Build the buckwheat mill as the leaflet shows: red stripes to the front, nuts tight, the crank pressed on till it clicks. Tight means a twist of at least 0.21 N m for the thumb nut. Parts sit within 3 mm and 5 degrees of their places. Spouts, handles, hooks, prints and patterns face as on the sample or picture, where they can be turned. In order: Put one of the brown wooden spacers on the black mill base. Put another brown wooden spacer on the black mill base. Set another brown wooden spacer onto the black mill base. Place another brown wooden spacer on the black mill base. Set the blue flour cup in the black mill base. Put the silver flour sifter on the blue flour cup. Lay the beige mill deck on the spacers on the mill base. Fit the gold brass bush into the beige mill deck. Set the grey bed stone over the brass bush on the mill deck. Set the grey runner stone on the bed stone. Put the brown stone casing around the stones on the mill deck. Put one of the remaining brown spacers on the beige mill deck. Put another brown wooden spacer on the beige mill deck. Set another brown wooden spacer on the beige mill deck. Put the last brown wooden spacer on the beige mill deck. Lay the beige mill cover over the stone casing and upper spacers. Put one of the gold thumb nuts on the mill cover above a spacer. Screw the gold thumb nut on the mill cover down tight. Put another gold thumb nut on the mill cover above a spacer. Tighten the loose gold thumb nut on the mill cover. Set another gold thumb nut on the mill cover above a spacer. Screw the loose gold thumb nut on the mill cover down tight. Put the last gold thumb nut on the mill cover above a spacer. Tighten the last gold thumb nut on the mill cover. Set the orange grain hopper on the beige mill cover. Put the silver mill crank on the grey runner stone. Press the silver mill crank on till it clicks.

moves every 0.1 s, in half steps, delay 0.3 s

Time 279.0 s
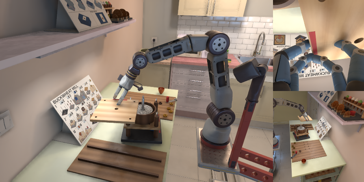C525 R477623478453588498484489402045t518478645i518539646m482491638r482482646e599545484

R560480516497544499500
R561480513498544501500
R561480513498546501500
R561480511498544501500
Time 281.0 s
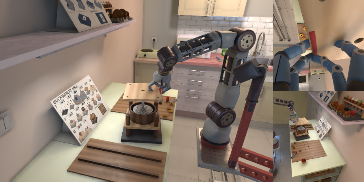C525 R534615494496587549401491507045t519478645i518539646m482491638r482482646e627541485

R500496500500500504500
R500498500501500506500
hold
hold
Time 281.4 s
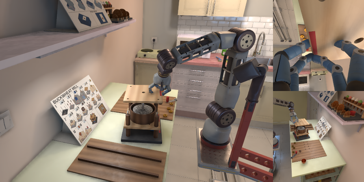C525 R534617495496587549401492508045t519478645i518539646m482491638r482482646e627541485

R500500500
R500504500500500504500
R498508501
R498508501
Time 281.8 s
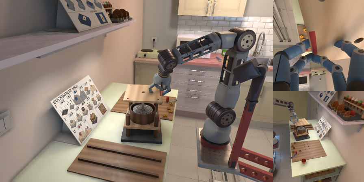C525 R534617495495587549401490508045t519478645i518539646m482491638r482482646e628542486

R498510501
R500510500
R500510500
R500508500
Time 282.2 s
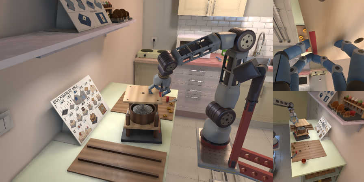C525 R534619495494587549401489508045t519478645i518539646m482491638r482482646e627542485

R500508500
R500510500
R500510500
R499508498
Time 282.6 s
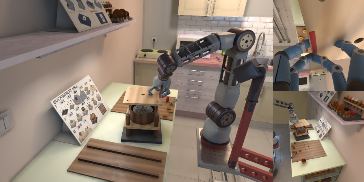C525 R534622495494587549401489508045t519478645i518539646m482491638r482482646e627541485

R499508498
R500508500
R500510500
R502510499
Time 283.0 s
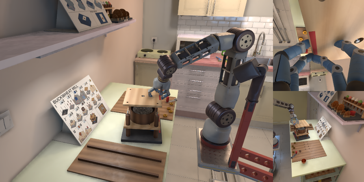C525 R534624495494587549401489508045t519478645i518539646m482491638r482482646e626541485

R500512500
R500508500t500526489i499446474
R500508500
R502508499
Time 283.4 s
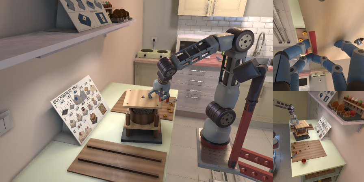C525 R534627495494587549401489508045t519478645i518539646m482491638r482482646e625541485

R499510498
R499510498
R499510498499498503500
R500508500
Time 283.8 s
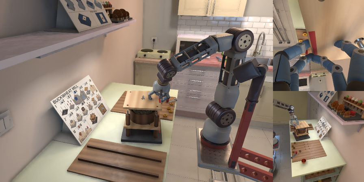C525 R534629495494587549401489508046t518478645i518539646m482491638r482482646e625541485

R500508500
R500508500
R499510498
R499510498
